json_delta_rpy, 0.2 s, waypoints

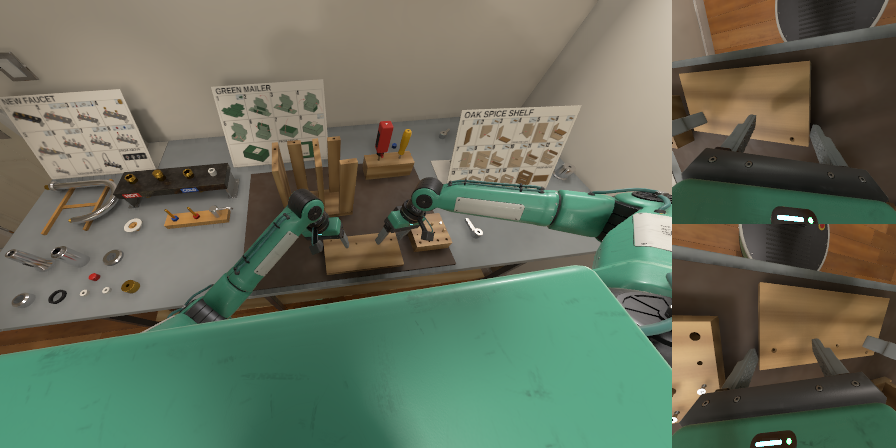R 444 -240 47, -8 32 -94, -22 92 34, 80. L 447 -52 50, -10 -31 -95, 26 91 -33, 80. Base. Head -9 58. Camera 123 -12 707, 52 -8 -85, -15 -99 0

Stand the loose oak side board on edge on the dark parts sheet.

{"right": {"position": {"x": -1.5, "y": 2.5, "z": 19.4}, "rotation": {"roll": 0.5, "pitch": -0.1, "yaw": 0.2}}, "left": {"position": {"x": -1.7, "y": -2.3, "z": 20.1}, "rotation": {"roll": -0.5, "pitch": -0.1, "yaw": -0.2}}}
